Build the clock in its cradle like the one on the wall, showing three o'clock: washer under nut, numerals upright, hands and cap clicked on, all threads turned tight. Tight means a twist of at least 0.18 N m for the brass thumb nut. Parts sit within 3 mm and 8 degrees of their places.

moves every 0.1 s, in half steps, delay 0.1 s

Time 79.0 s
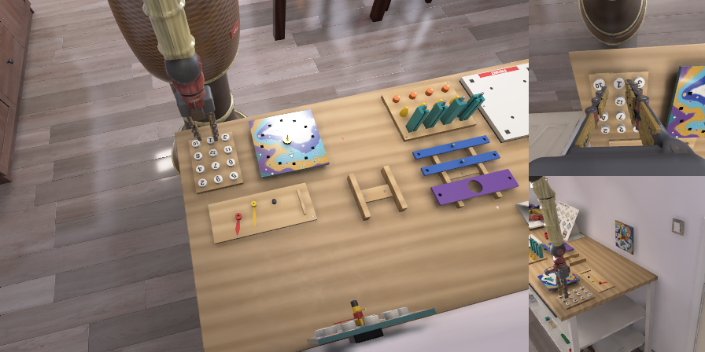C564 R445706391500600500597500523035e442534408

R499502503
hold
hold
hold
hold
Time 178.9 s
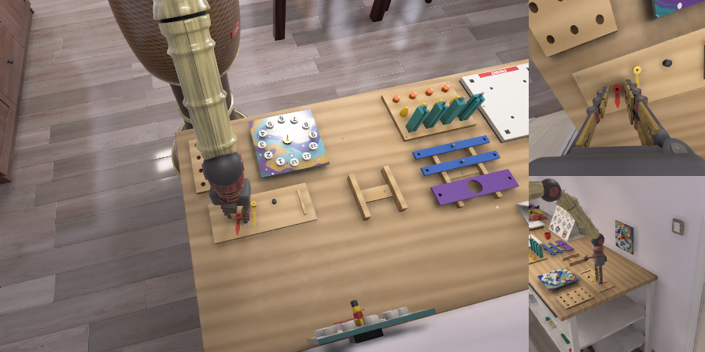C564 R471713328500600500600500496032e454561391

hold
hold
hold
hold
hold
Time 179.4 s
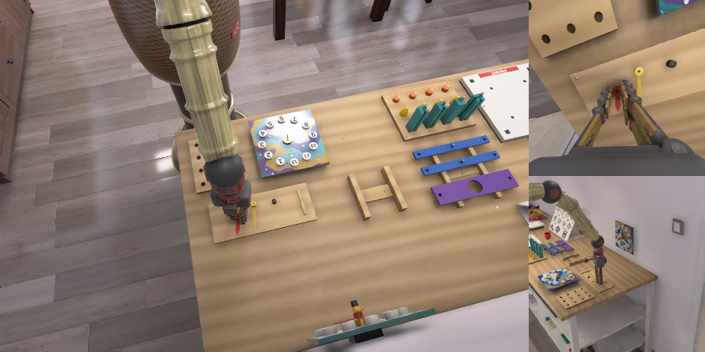C564 R471715328500600500600500496017e454563390

hold
R499494503
R499482503
R500464504500502500500
R508436516500510500500
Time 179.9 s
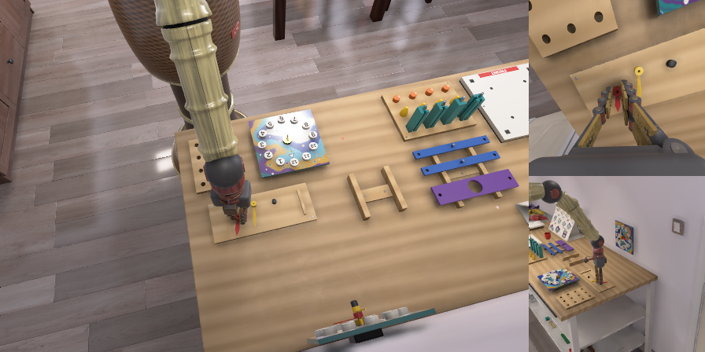C564 R471715328500600500600500496016e454562391

R518416536502520499500
R536404563500536500500
R548406586502550499500
R559430602502560499500
R563454609502566499500
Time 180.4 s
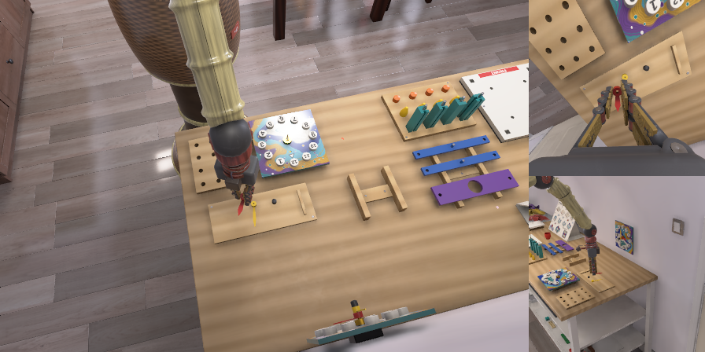C564 R478696339500600499596500473016e457542400

R567480614503570501500
R566490612502570499500
R564498613503568498500
R564498613502568499500
R561498608502566499500
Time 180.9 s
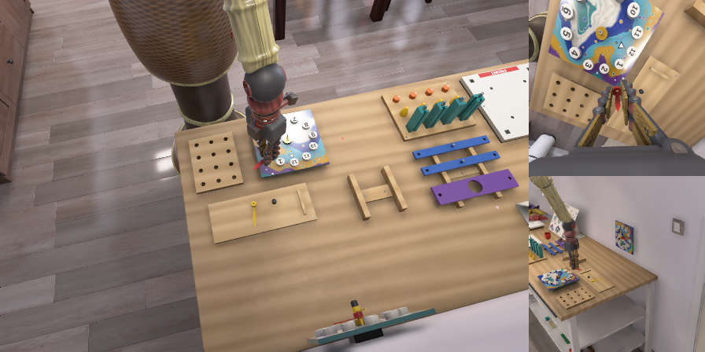C564 R494690366500600499566499424016e468531414

R557498599502560499500
R544506576501546497500
R529514553502532499500
R513522527502518499500
R505522511
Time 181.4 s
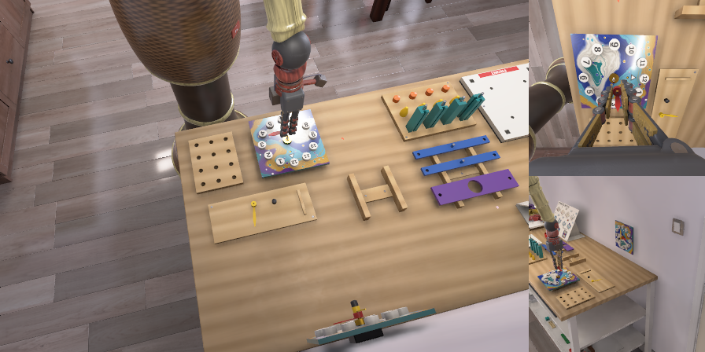C564 R507692387499600499526499403016e478528424

R499516503
R498506501
hold
R499496503
hold
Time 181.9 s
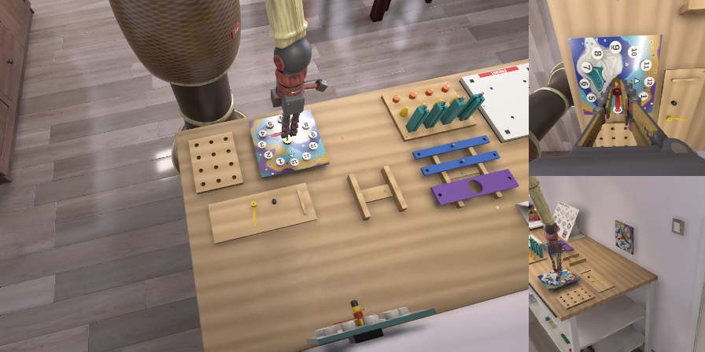C564 R508696388500600500523500403016e480531423

hold
hold
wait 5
R500502504
R500508504
R500514504
